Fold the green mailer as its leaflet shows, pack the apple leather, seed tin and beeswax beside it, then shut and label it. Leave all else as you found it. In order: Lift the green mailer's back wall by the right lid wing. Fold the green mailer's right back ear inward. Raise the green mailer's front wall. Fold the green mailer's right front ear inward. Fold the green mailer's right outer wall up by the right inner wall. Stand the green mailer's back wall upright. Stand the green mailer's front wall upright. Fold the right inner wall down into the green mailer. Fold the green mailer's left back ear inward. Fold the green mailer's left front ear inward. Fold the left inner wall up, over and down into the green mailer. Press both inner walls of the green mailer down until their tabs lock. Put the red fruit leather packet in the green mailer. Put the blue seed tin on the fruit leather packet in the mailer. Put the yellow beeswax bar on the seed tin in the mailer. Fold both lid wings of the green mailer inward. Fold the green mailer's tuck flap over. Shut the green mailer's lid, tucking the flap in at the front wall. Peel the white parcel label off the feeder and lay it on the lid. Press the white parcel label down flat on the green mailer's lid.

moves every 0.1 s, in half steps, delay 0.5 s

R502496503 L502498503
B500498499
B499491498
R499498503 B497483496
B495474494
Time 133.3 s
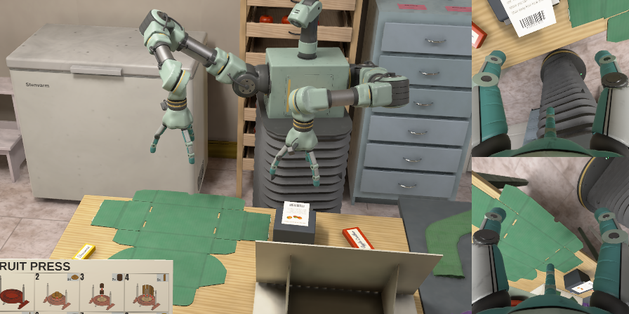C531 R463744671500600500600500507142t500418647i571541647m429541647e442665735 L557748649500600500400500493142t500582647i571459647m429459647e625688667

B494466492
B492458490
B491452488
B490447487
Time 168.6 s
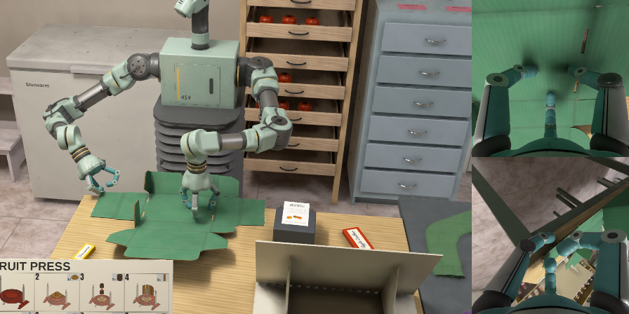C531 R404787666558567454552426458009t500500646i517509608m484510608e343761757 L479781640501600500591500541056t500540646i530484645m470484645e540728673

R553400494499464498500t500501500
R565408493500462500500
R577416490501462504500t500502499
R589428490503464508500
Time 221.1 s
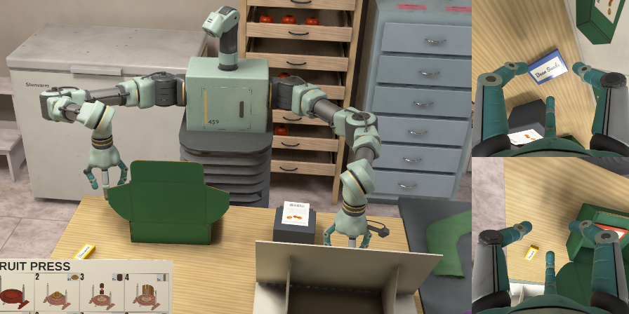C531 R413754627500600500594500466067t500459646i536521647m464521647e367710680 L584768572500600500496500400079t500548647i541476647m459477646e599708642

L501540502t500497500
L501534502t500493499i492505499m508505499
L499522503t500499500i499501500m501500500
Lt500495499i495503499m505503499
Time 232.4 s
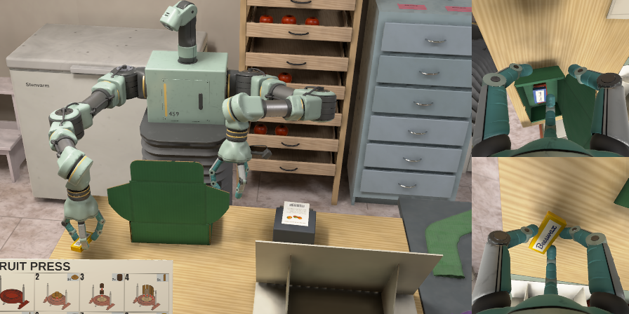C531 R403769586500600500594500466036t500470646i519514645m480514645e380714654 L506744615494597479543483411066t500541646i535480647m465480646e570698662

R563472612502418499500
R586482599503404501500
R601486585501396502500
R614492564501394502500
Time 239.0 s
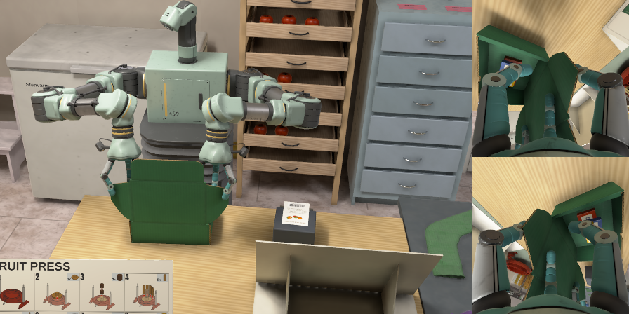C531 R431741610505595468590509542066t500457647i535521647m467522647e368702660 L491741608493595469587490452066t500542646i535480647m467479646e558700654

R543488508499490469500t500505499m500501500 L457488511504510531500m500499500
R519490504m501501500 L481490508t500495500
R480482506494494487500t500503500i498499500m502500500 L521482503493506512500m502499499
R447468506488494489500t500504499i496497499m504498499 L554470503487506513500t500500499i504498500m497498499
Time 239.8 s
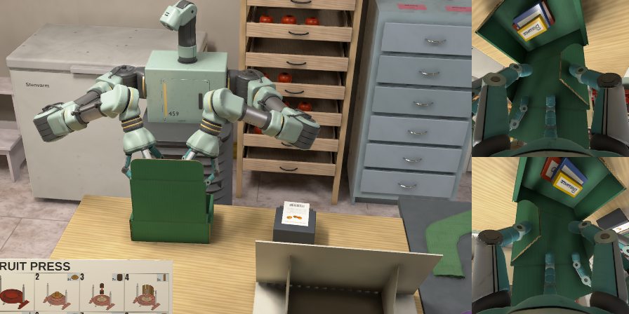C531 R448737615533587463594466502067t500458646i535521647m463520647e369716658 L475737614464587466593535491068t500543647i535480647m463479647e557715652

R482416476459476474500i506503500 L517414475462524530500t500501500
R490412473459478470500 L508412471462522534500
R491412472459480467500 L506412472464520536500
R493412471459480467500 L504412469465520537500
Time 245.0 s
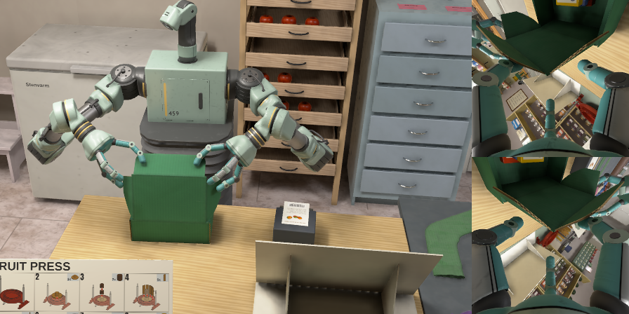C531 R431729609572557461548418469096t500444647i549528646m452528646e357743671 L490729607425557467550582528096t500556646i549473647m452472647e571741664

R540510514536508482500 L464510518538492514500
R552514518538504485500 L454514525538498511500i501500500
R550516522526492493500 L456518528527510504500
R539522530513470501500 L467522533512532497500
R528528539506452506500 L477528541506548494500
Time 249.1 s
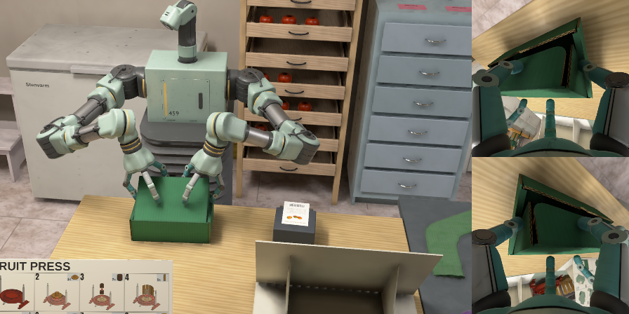C531 R446757627533594489593466488095t500445646i547529647m452528646e369732660 L477757626467594492594534505095t500556646i547471646m452472647e558730654

R497498514t500501500i508503500m493505500 L503498515501506490500t500503500i509498499m495494500
R495500515t500502500i508502500m492505500 L507500514t500504500i508498499m495494500
R495502518t500499500i507501500m493505500 L508502516t500505500i506497500m495494500
R495504518t500495500i508502500m491506500 L508504516t500507500i507496500m493493500
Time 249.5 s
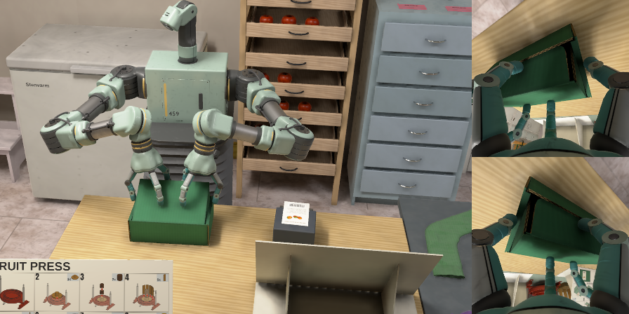C531 R447759628517598486598482495102t500435646i547531647m451528646e373725657 L477759627482598487598518498102t500563646i546470647m449472646e553723651

R495506518t500496500i505501500m495504500 L506506517t500504500i504498500m496495500
R495508518t500494500i506503500m493505499 L506510517t500506500i505497500m495494500
R496512517 L504514517
R497516514m498503500 L503518515m500497500
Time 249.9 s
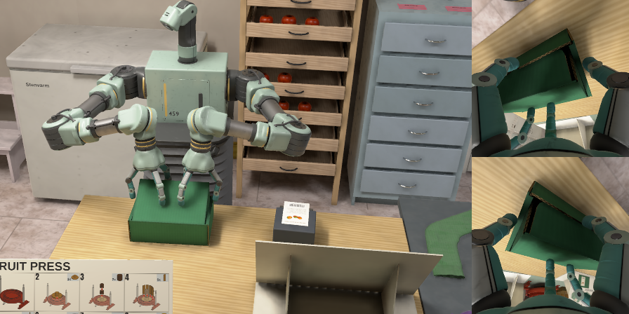C531 R447759630512598486599488498114t500435646i554533647m442533647e375721656 L477759629488598487599512495114t500565646i555468647m442468646e551719650

R499520513m501501501 L500522512m503499501
R499522510m503500501 L499524510m505499501
R500522507m505499501 L498524508m506500501
R502520506m506498501 L500520507m507501501
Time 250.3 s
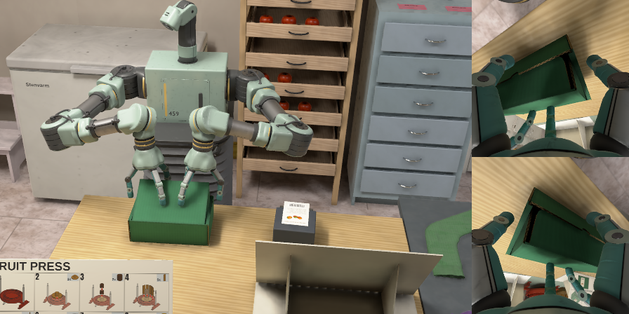C531 R446760632512598486599488498130t500429647i561535647m433538646e374722656 L479760631488598487599512495130t500571647i561465647m432462646e552720650

R501516504m506498501 L501516504m507501501
R501510504m505498501 L501510504m507502502
R499500503m504498501 L501500504
R499486503m504497501 L501486504m505503502
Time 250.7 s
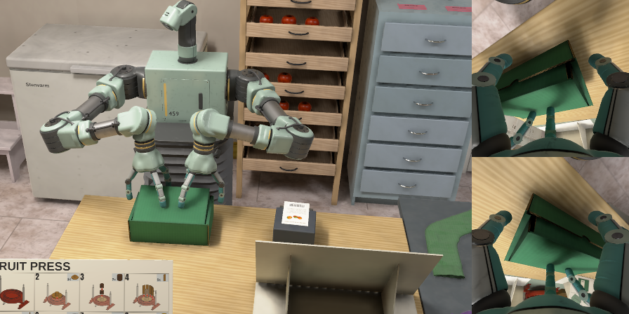C531 R445764634512598486599488498134t500427647i563536647m432540646e373724657 L479763633487598487599512495134t500573647i563464647m431461646e553723651

R499468503 L499470503m505503501
R501450502 L499450503m504503501
R501444502m499500500 L500444500m498501500
R501458502 L501458502m497500499
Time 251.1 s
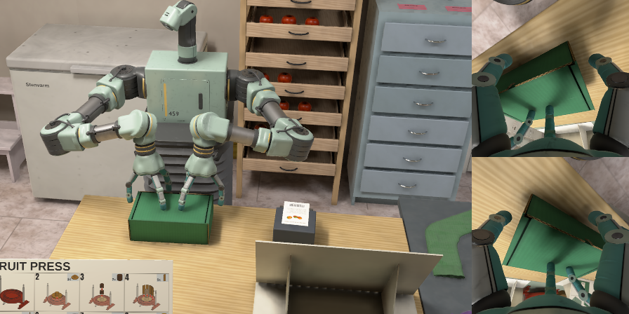C531 R446766634512598486599488498131t500427647i563536647m436538646e373727657 L479766633488598487599512494131t500573647i563464647m436461646e553725651

Rm498501500 Lm496500499
L499490503
hold
hold
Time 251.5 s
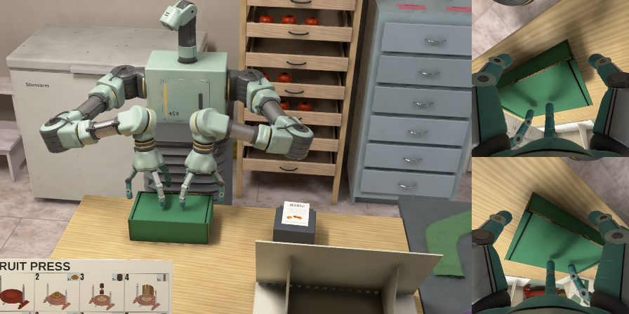C531 R445761634512598486599488498128t500427647i563536647m439536647e373724657 L479761634488598488599512494127t500573647i563464647m441464647e553722651

R483490489502500489500t500503500i499499500m501499500 L517490501502498513500t500497500i498501500m502501500
R466482474505500478500t500511500i491495500m508495500 L535482499503498527500t500488500i491505500m510505500
R452478462505500468500t500512500i490494500m509494500 L551478498503496538500t500488500i490506500m511506500
R447476458508498464500t500510500i490494500m509494500 L556476497503496541500t500491500i490506500m510506500
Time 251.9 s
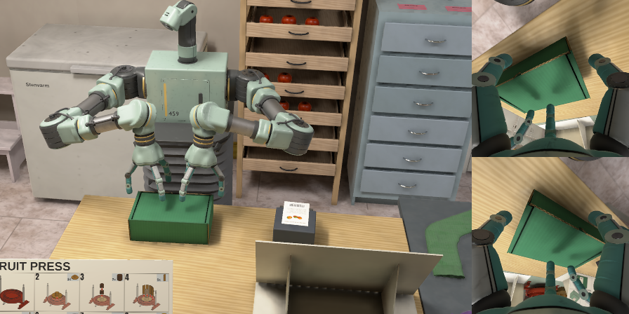C531 R446758634512598486599488498129t500427647i563536647m437537647e374721656 L479758634488598488599512494129t500573647i563464647m437464647e553719650

R443476456507498462500t500505500i491494500m509495500 L555476500504496543500t500495500i490506500m510506500
R443474456507500462500t500504500i490494500m509495500 L553478501504496543500t500497500i490506500m510506500e577566560
R443476456507500462500t500504500i490494500m510495500 L551480505504496543500t500496500i490506500m511506500
R443476456505500463500t500506500i490495500m510495500 L549484506504496543500t500493500i490506500m511506500
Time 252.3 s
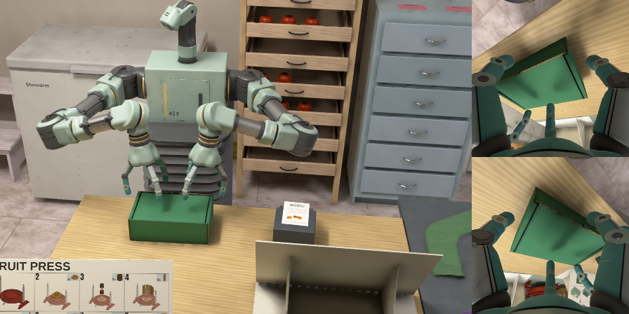C531 R443756632518598488598481497119t500433647i558534647m441534647e371722658 L481756633480597488598520495118t500566647i558466647m442467647e556721652

R443476456505500463500t500508500i490494500m510494500 L546488508504496543500t500491500i490506500m511506500
R447478458506500465500t500508500i490494500m510494500 L545490511504496543500t500491500i490506500m510506500
R461484470505500475500t500508500i489494500m510494500 L543492515505496544500t500492500i489506500m510506500
R477490484t500510500i489494500m511494500 L543494515505496544500t500489500i489506500m511506500
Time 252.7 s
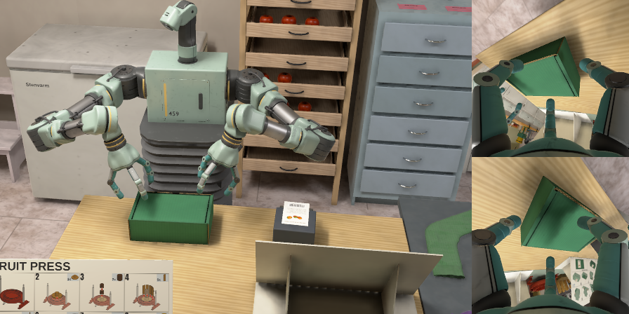C531 R435753625538592492592462497096t500441647i547527647m452528647e361727664 L489752633458590490591542498094t500559647i546473647m454474647e571730661

Rt500512500i495497500m510494500 L546496515503496546500t500488500i489506500m511506500
R498496501499500498500t500512500i495497500m505497500 L551498517503496546500t500488500i489506500m511506500
Rt500512500m504498500 L563500516503498546500t500488500i495503500m505503500
Rt500507498i488493496m511493496 L575504516502498544500t500488500i495503500m505503500
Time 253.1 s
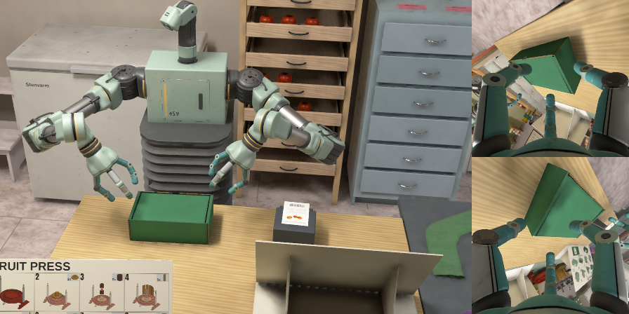C531 R426749618555583496583444495073t500450647i536520647m463522647e355731669 L496750634438578490578562501070t500549647i535480647m466481647e581740672

Rt500503500i499500500m501499500 L589508516500498543500t500488500i496502500
Rt500502500i501501500m499500500 L602512517497498540500t500496499i492504498m507504498e531532599
L614514517497500540500t500488494i480511490m519511490
L619516518496502538500t500496499i496503498m504502498
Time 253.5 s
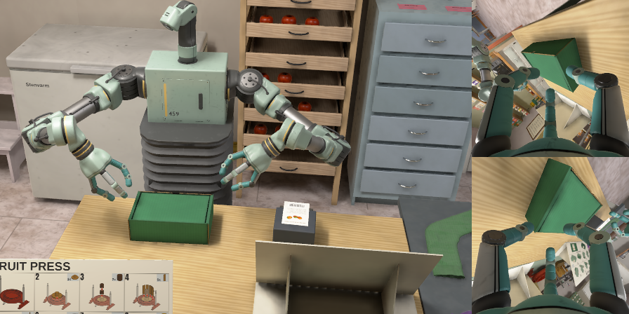C531 R425748616559581496581441495051t500463647i528516647m473516647e354732670 L503750637421560491560580504042t500536647i523487647m478487647e589750685

L621520514495502537500t500488496i490506494m510506494
L620522512497500535500t500504503i510494505m490494505
L615524508497500533500t500503502i509495504
L611528502497500528500t500506503
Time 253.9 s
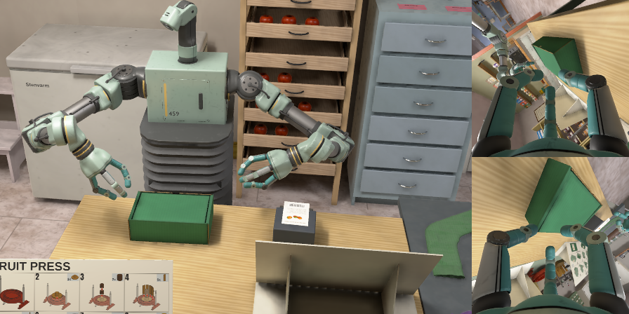C531 R425748616559581496581441495042t500469646i524514646m475514646e354732670 L517751639409540490539592504026t500524646i517490646m483490646e595756702

L603534493496502524500
L594538484497500521500
L588542478498500518500
L580542476498500516500
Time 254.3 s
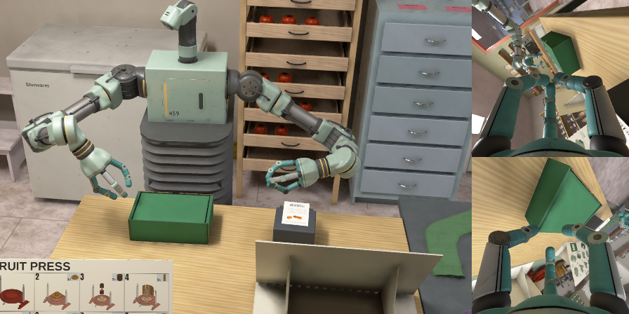C531 R425748616559581496581441495043t500470646i526515646m474515647e354732670 L537754641403520490520598503012t500517644i511494643m489494643e598758715

L557530482498500511500
hold
hold
hold
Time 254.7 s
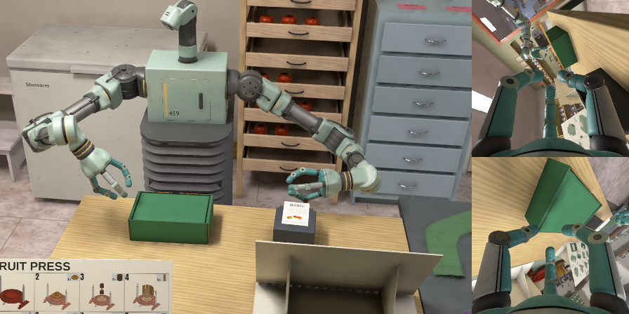C531 R425748616559581496581441495043t500470646i526515646m474515647e354732670 L554759640401506490506600501025t500521646i518490646m483490646e599758716

hold
hold
hold
hold
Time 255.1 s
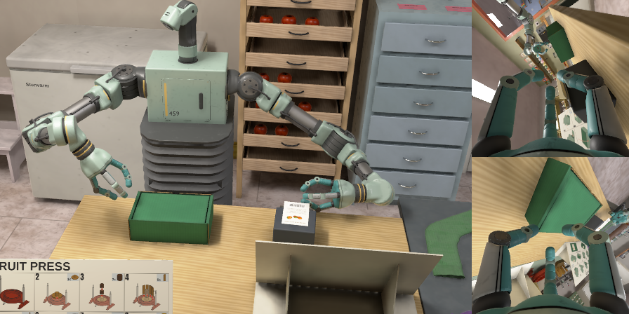C531 R425748616559581496581441495043t500470646i526515646m474515647e354732670 L563764637401500490500600500026t500521646i518490646m482490646e597758709

L497496502
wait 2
L482498488
L469498475t500496500i497502500m503502500
L460498464t500495500i496502500m504502500
L463498462
L472500464t500499499i498501499m502501499
L480498470t500496498i494504497m506504497
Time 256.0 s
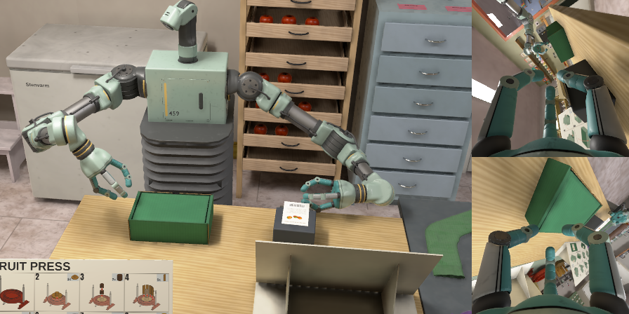C531 R425748616559581496581441495043t500470646i526515646m474515647e354732670 L563764637401500490500600500026t500521646i518490646m482490646e597758709

L490498480t500499499i498501499m502501499
Lt500496499i495503498m505503498
Lt500494498i493504497m507504497
L498496501t500500502i501500502m499500502
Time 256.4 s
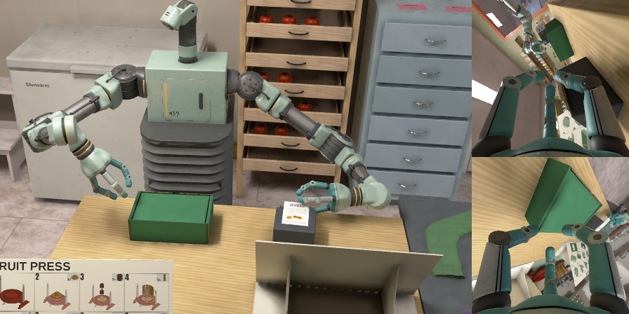C531 R425748616559581496581441495043t500470646i526515646m474515647e354732670 L558764631401500490500600500018t500517646i515491646m485491646e594760704

Lt500499502i500500503m500500503
Lt500500502
Lt500501500i500500501m500500501
Lt500496498i494503497m506503497
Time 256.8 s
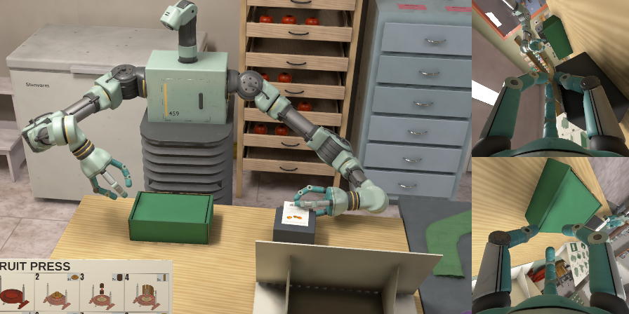C531 R425748616559581496581441495043t500470646i526515646m474515647e354732670 L556765627401500490500600500011t500515645i511493645m489493645e592760700

Lt500498501i499501500m501501500
Lt500498500i496502498m504502498
Lt500496498i494504496m506504496
L497494502502500499500t500494496i491506494m509505494
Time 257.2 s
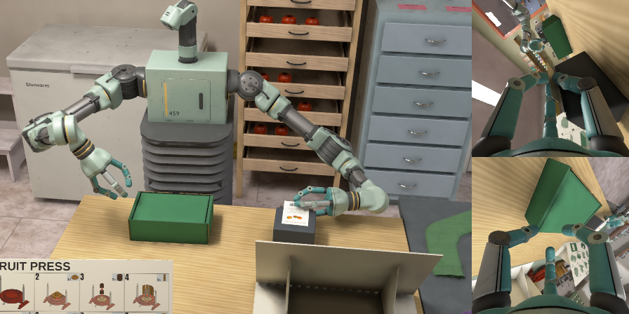C531 R425748616559581496581441495043t500470646i526515646m474515647e354732670 L556765627401500490500600500007t500512646i510494647m490494647e592760700

L497484502512500497500t500495497i493504496m507504496e497500495
L499472503524500496500t500494497i492505496m508504496e502494496
L499460503531500496500i492505495
L498450504533500495500m508504495
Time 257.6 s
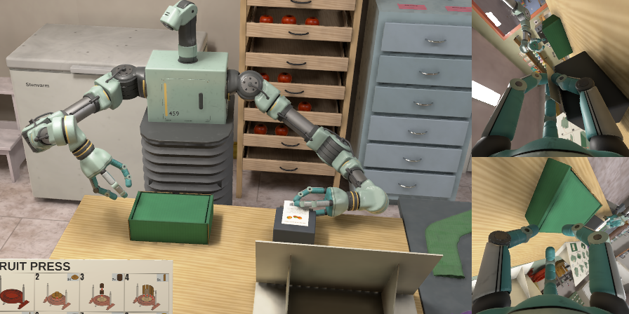C531 R425748616559581496581441495043t500470646i526515646m474515647e354732670 L556765627401500490500600500003t500510646i508495646m492496646e592760700

L498442504533500495500t500494497
L497436502530500495500i492505495
L498432501526500495500
L498428501522500497500
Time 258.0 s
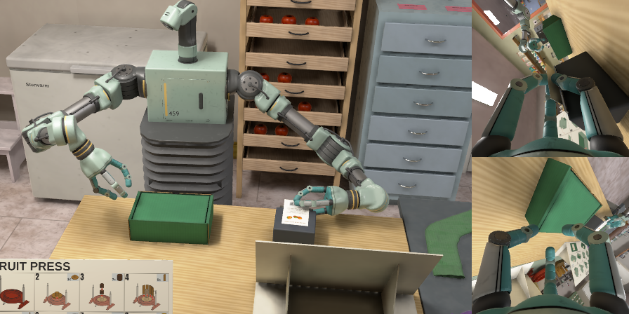C531 R425748616559581496581441495043t500470646i526515646m474515647e354732670 L556763627401501490501600505000t500510646i506496645m494497645e592760700

L497422502515500497500
L498424504509500499500
L498442504504500499500
L498466504
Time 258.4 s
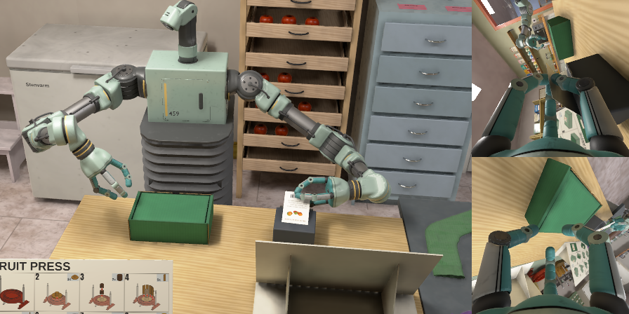C531 R425748616559581496581441495043t500470646i526515646m474515647e354732670 L556755627401506490503597523000t500510645i506497645m494497645e594756700

hold
hold
hold
hold
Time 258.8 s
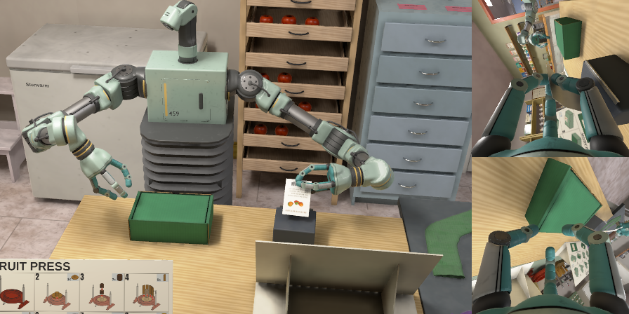C531 R425748616559581496581441495043t500470646i526515646m474515647e354732670 L556744627401508491505594533000t500510645i506497645m494497645e596751699

Rt500508500i493496500m507496500 L452498503
Rt500512500i490494500m510494500 L405498505500498500500e478548503
Rt500512500i490494500m511494500 L367500508500496500500e469564501
Rt500512500i490494500m511494500 L355498508e463568498
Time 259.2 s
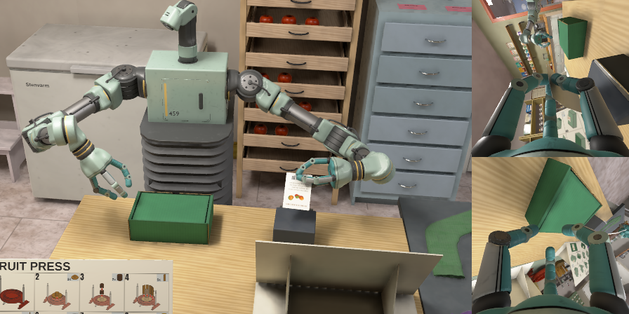C531 R425748616559581496581441495043t500470646i526515646m474515647e354732670 L556740627401508491505594534000t500510645i506497645m494497645e597750699

Rt500504499i494497498m506497498 L352498511500496500500e457564490
Rt500514493i482490490m518490490 L351496509500496500500e452560481
Rt500502499i498499499m502499499 L351496509498496501500
Rt500511495i488493493m513493493 L352498508498494501500
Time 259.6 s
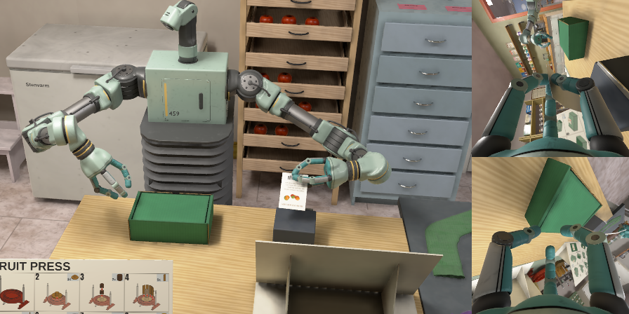C531 R425748616559581496581441495033t500476647i521512647m479512647e354732670 L550740627401508491505594534000t500510645i506497645m494497645e596752699

Rt500496503i504502504m496502504 L352498508
Rt500500501i498499499m502499499 L352498508500496500500e434544462
Rt500497501i501501501m499501501 L351498509500496500500
Rt500501500i499499500m502499500 L351498509500496500500
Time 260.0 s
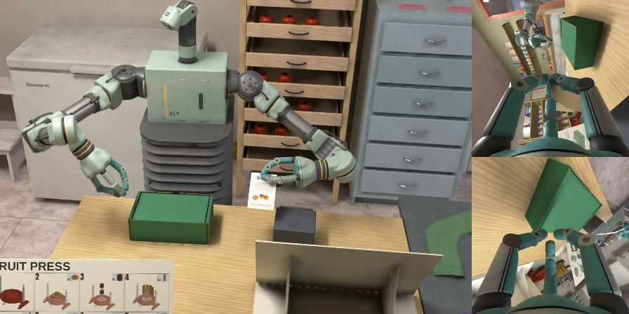C531 R425748616559581496581441495008t500487645i510506644m490506645e354732670 L527741627401509489505594534000t500510645i506497645m494497645e590763699

Rt500509496i489494494m511494494 L355500508500496500500
Rt500516491i481489486m520489486 L361502510500496500500
Rt500496502i504503502m497502502 L372506509
Rt500496503i504503503m495503503 L384512509
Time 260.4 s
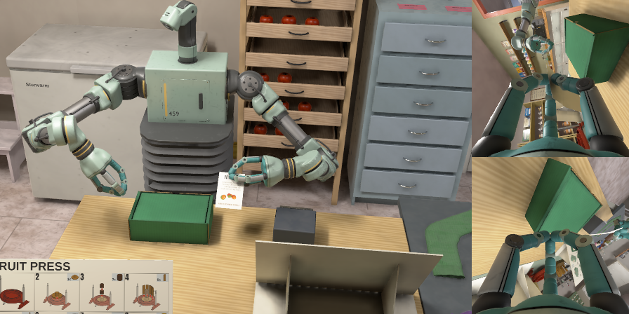C531 R425748616559581496581441495002t500490645i508504644m493504645e354732670 L503741628401509487503594534000t500510645i506497645m494497645e581770694

Rt500496502i505503503 L396516508
Ri502502502 L406520506
L434514505
hold
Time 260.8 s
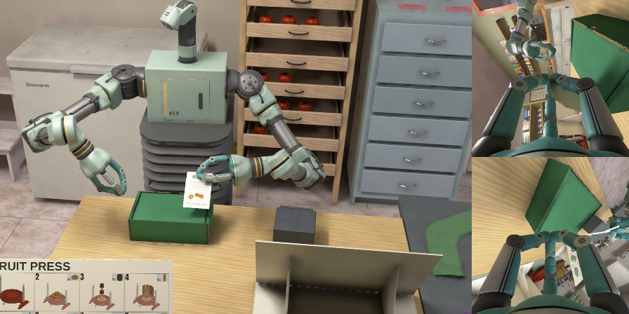C531 R425748616559581496581441495000t500492644i506503643m495503644e354732670 L480741628402509485503594534000t500510645i506497645m494497645e570775686

hold
hold
hold
hold
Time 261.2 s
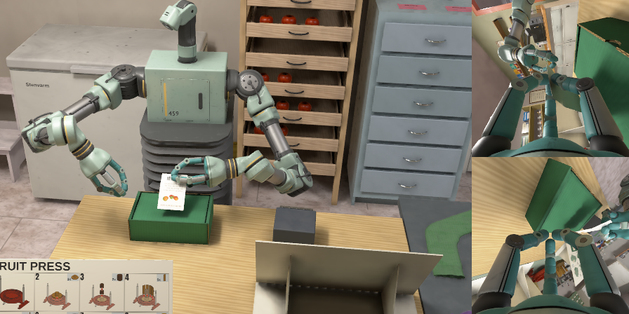C531 R425748616559581496581441495007t500488646i510506646m490505647e354732670 L462744629402509484503594534000t500510645i506497645m494497645e559779681

hold
L504498502
R502496503 L506498501
hold
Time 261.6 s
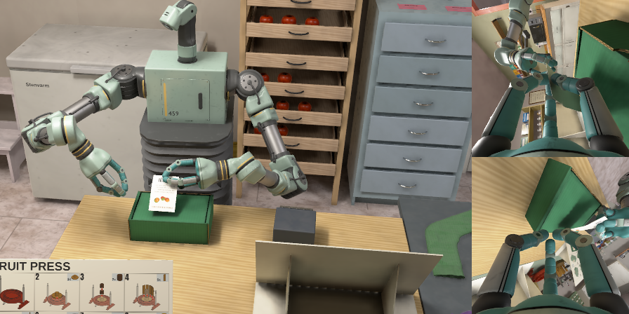C531 R425748616559581496581441495007t500488646i511506647m490506647e354732670 L457745629402509484503594534000t500510645i506497645m494497645e555780680

hold
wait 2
R536502493502486499500 L500508500497500499500
R574506485501474497500 L501520497494500499500
R605512477501462497500 L499530496494500499500
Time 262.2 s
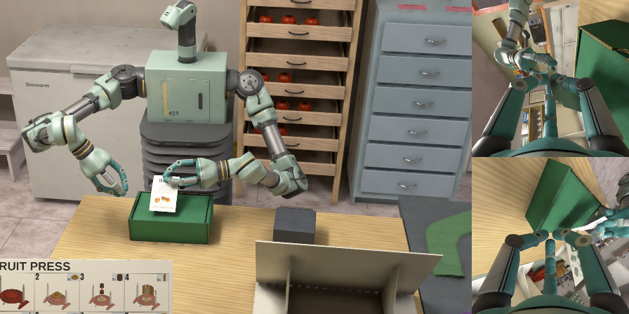C531 R425748616559581496581441495007t500488646i511506647m490506647e354732670 L458745629402509484503594534000t500510645i506497645m494497645e556780681

R615512475499458496500 L501532494
R615516478499460496500 L500530500511500498500
R608518482499464496500 L501526504525500498500
R592528490499474498500e589508461 L501524509538500497500
R573536495 L501520509541500497500
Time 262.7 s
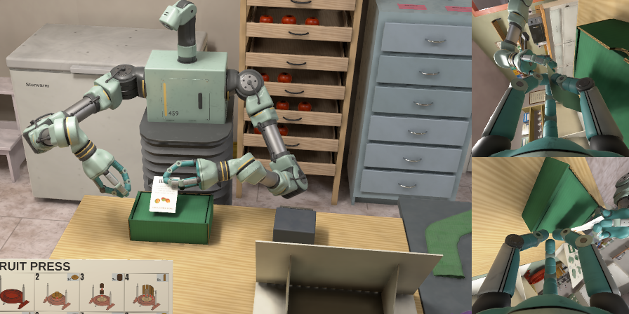C531 R429749615559580500580441499007t500488646i511506647m490506647e358732667 L457747629402509484503594533000t500510645i506497645m494497645e556780681

R546538501 L500514507531500496500
R524534504
R508528505
R502526503
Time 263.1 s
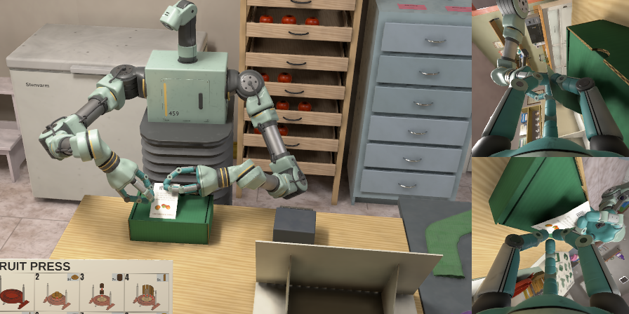C531 R447752612560579514577439517007t500488646i511506647m490506647e374730657 L458752628402510484504593537000t500510645i506497645m494497645e556782683

R499524503
R499524503
R499516503t500499501
hold
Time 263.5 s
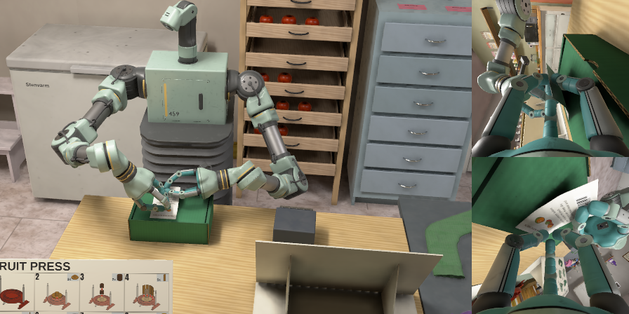C531 R456757611559579517576439522007t500488646i511506647m490506647e382733655 L458755629402514486505585553000t500510645i506497645m494497645e556782683

Rt500494504
R502506503t500492504
Rt500491505
Rt500489505
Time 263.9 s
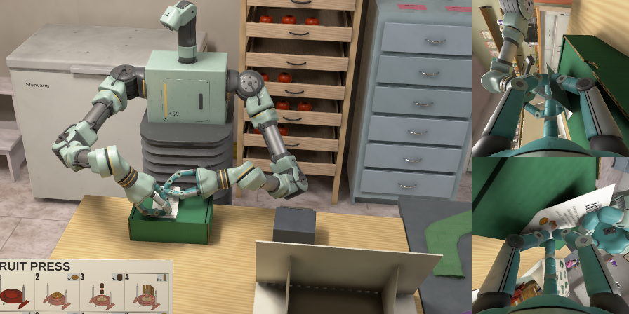C531 R457761611559579517576439522006t500491645i511506647m490506647e382736655 L458755629402515487505584554000t500510645i506497645m494497645e556782683

Rt500488506 L501496502t500497499i496502498m504502498
Rt500487506 L500492500t500499500i499500500m501500500
Rt500486506 L501490497t500502500i501499500m499499500
Rt500485506 L499488496t500503500i502499500m498499500
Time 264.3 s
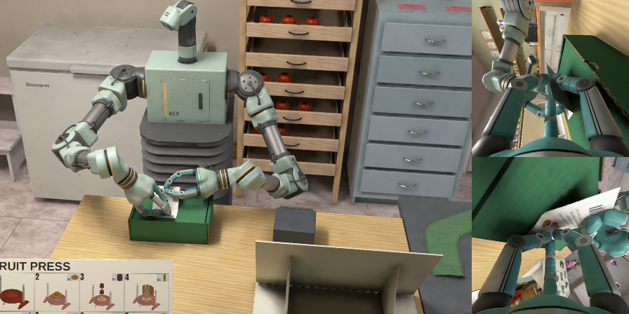C531 R456762611559579517576439522004t500494644i511506647m490506647e381736655 L458755629402515487505584554000t500510645i506497645m494497645e556782682

Rt500484506 L498488497t500504500i504498500m497498500
Rt500483507 L499488498t500506500i506497500m494496500
Rt500483507 Lt500507500i506496501m493496501
Rt500482507 L499492503t500506500i505497501m494496501
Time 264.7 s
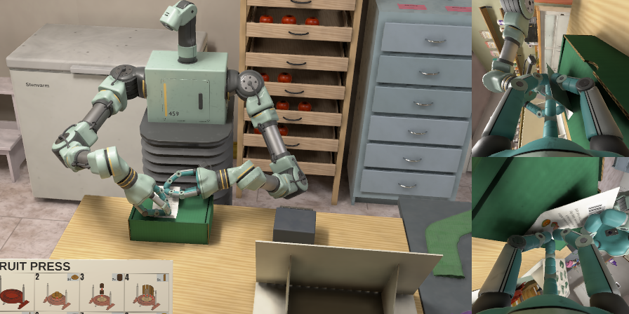C531 R456762611559579517576439522004t500493644i511506647m490506647e381736655 L458755629402515486505584554000t500510646i507496645m494497645e556782682

Rt500482507 L499494506t500505500
Rt500481507 L500494507t500503501
Rt500480507 L500494507m499499501
Rt500479507 L500494507t500500501
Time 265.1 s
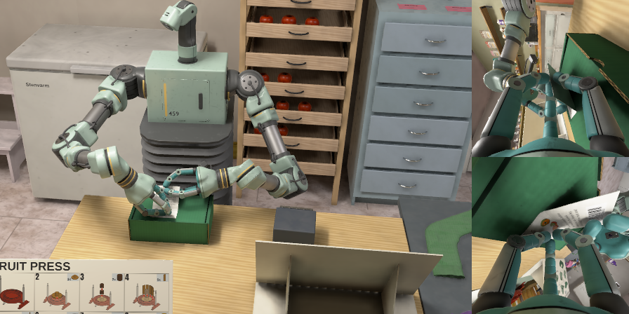C531 R457762611559579517576438522005t500492645i511506647m490506647e381736655 L458754628402515486505584554008t500515646i510494645m491495645e556781681

Rt500479507 L498494508t500499500
Rt500479507 L499492510t500498500
Rt500478507 L498492511t500498500
L499492513t500497500
